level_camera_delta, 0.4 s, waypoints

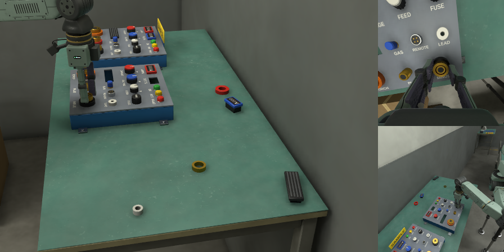R -275 581 1116, 0 100 0, -1 0 -100, 32. Base. Camera 664, 0 52 85, 100 -1 0

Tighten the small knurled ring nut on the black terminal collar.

R500500501500499500515 B500500500
